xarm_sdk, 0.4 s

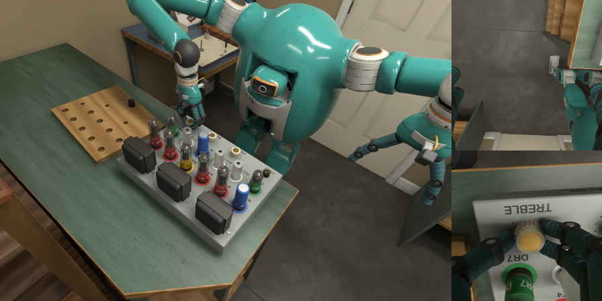R 341 -151 75, 1 5 -100, 0 100 5, 23, tips 0 -20 144, 12 22 146, -12 19 146. L 342 401 273, 0 0 -100, 0 -100 0, 126, tips 0 75 145, 12 -74 147, -12 -74 147. Base. Camera 824 298 650, -59 -35 -73, -61 79 11
right.set_servo_cartesian([340.9, -150.9, 74.6, 177.0, 0.4, 179.8])
right.set_gripper_position(157)
right.move_thumb(0.0, -19.9, 144.4)
right.move_index(11.5, 21.9, 146.1)
right.move_middle(-11.5, 19.2, 145.8)
left.set_servo_cartesian([342.1, 401.1, 273.2, 180.0, 0.1, 0.1])
left.set_gripper_position(850)
left.move_thumb(0.0, 75.1, 145.4)
left.move_index(11.5, -74.0, 146.6)
left.move_middle(-11.5, -74.0, 146.6)
base.move(0.0, 0.0, 0.0)

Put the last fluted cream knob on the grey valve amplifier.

right.set_servo_cartesian([340.6, -152.9, 96.2, 177.2, 0.3, 179.8])
right.set_gripper_position(196)
right.move_thumb(0.0, -22.2, 144.4)
right.move_index(11.5, 24.9, 146.1)
right.move_middle(-11.5, 22.3, 145.9)
left.set_servo_cartesian([342.3, 400.9, 272.8, 180.0, 0.1, 0.1])
base.move(0.1, 0.1, 0.0)
